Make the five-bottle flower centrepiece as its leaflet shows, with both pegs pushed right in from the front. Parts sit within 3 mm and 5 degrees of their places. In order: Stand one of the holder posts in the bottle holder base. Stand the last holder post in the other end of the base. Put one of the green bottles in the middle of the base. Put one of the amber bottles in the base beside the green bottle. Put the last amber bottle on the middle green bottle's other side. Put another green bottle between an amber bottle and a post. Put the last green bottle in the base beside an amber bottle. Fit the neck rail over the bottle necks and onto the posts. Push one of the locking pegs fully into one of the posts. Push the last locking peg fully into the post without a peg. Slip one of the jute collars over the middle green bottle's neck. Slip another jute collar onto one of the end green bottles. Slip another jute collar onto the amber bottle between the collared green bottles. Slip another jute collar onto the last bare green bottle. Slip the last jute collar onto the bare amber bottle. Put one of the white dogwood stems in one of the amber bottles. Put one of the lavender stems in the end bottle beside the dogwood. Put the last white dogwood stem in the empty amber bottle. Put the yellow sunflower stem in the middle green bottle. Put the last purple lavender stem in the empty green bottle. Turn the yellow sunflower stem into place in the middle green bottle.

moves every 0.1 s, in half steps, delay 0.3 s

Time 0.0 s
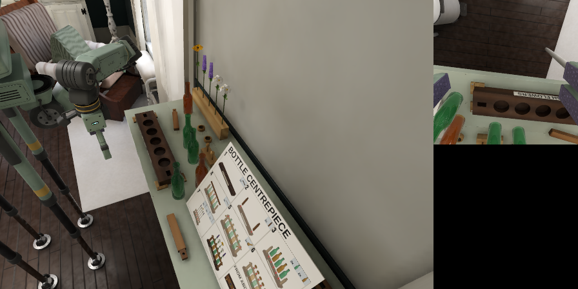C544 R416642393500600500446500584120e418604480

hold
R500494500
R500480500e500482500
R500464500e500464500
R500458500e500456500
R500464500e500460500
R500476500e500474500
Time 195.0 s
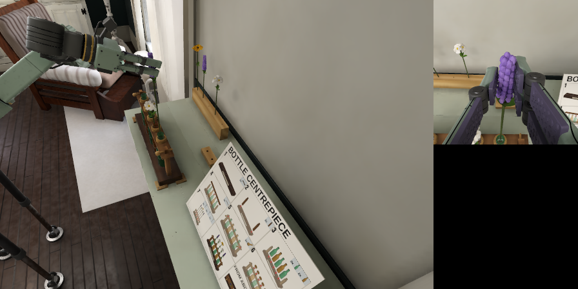C544 R458583414583541537542497409017e367595463

R500590500
R500602500
R500606500e499544520
R500600500
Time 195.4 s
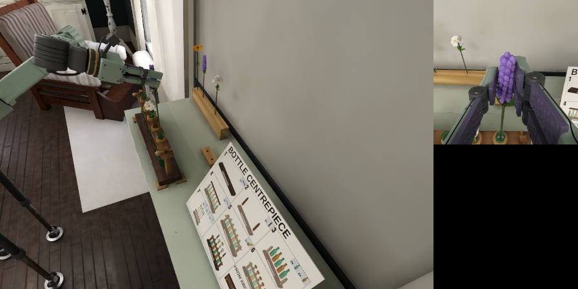C544 R458593414584540537542497409017e367600466

R500582500
R500564500
R500550502
R500532500
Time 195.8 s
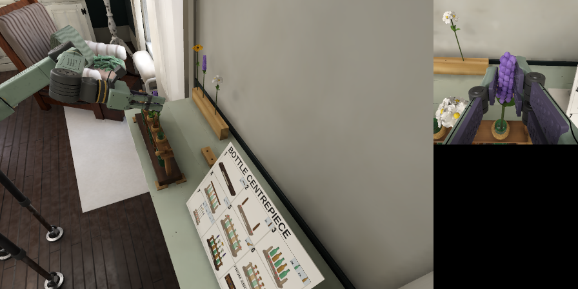C544 R458615414584540537542497409017e368610470

R500518500
hold
hold
R500500500500500500513
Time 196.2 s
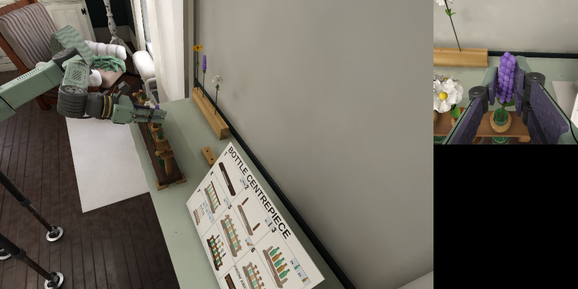C544 R458625415584540537542497409017e368615472

hold
hold
R500500500
hold
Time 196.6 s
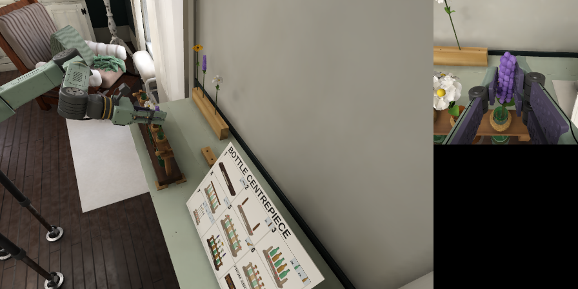C544 R458626414584540537542496409018e368616472

hold
R496500498
R482500493
R463500484
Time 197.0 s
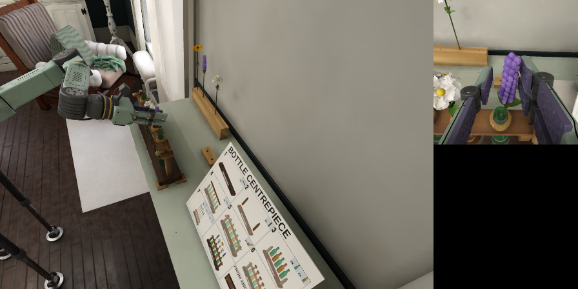C544 R458626414584540537542497409031e368616472

R450498477
R450494477500500500537
R467478484
R488458495
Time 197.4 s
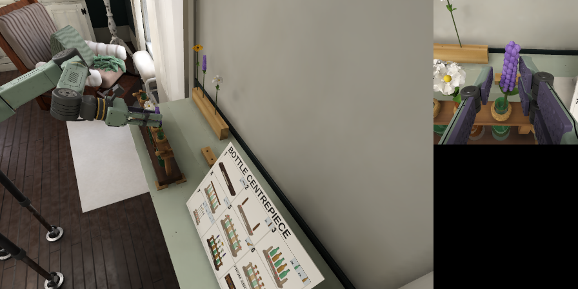C544 R453626412584540537542496409031e368615472

R512436505
R529420514500500502500
R538418522
R540428529
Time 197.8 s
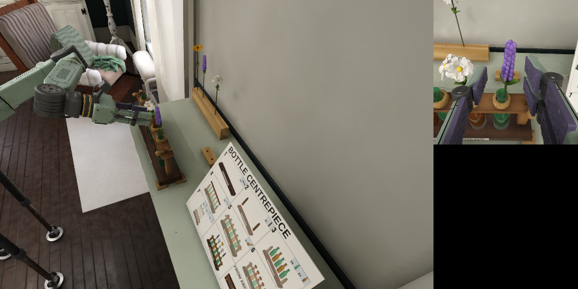C544 R447620410584540537542496409048e367613471

R541450537
R543468549
R544490561502500498500
R545508569e480514523
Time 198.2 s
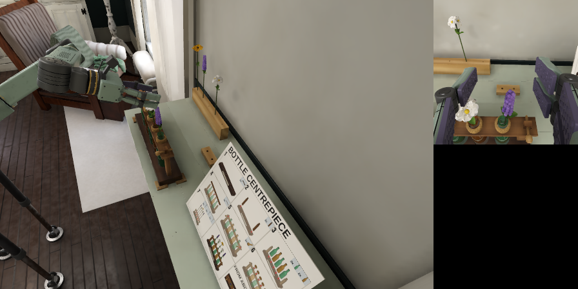C544 R455604415583541537542497409068e367607470

R547528577502500500500
R546540581
R546548585
R546550587502500500500
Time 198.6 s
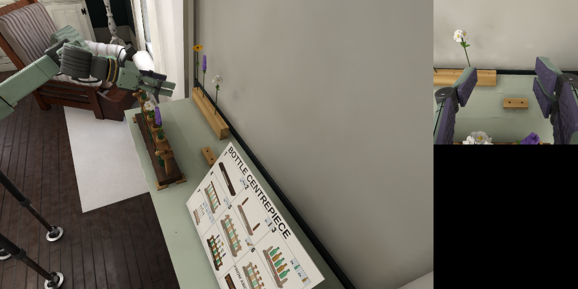C544 R465603428583541538542498409068e364608473

R546550587
R546550587
R546548585
R546548583502502500500
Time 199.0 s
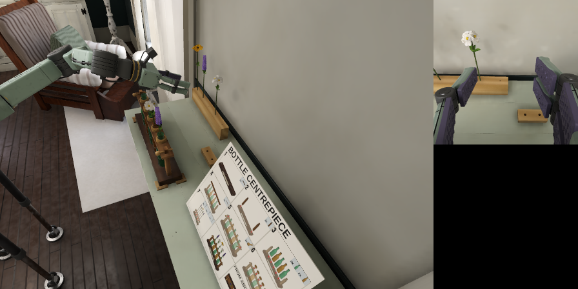C544 R475613446583541538543499409068e360616478

R546548583
R543546579
R541538569
R540528555
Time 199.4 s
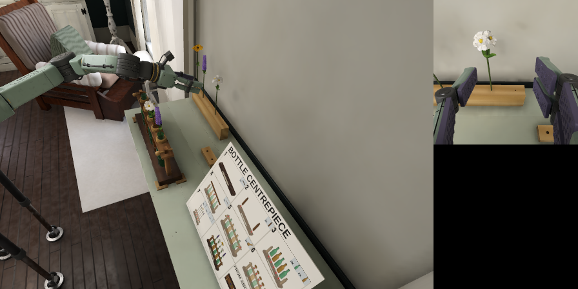C544 R485623464583541538542500409068e358624481

R537518538
R529508520
R516502507
hold
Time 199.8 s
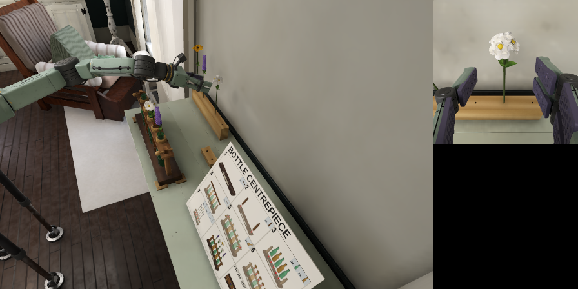C544 R493630478583541538542500409068e359629481

hold
hold
hold
hold
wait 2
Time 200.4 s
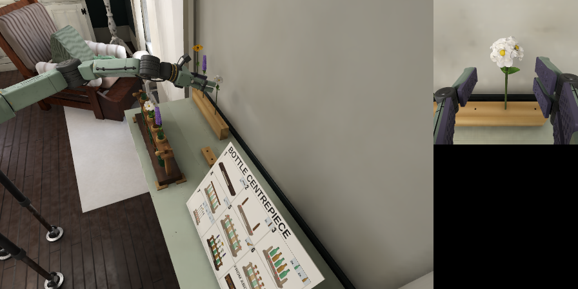C544 R496631480583541538542500409068e361629480

R522500507
R543498515502498500500
R551500519
R545500519
R535500518
R523498511500500500464
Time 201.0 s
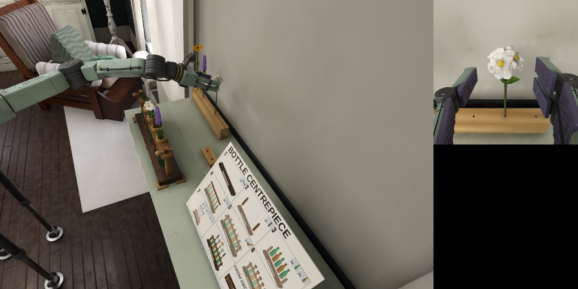C544 R502631482583541539542500409068e365629477

R512498505
R506498504
R504500504
hold
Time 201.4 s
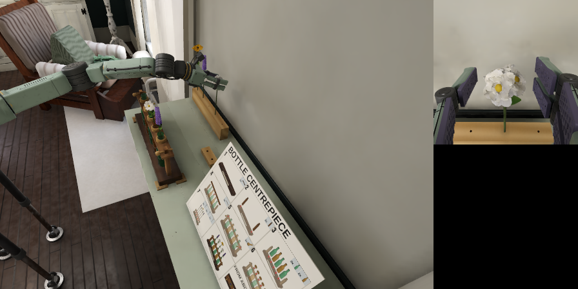C544 R509631485583541539543500409066e371628471

hold
hold
hold
hold
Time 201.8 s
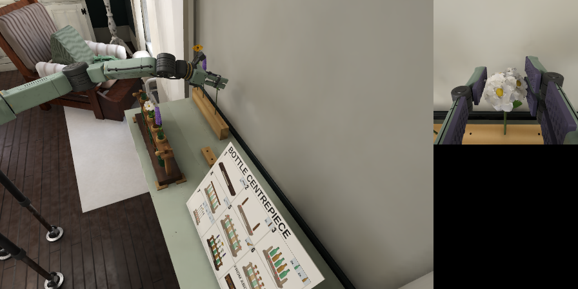C544 R510631485583541539543501410044e372627471

R500478498e498482498
R500454498
R500430498
R498430500
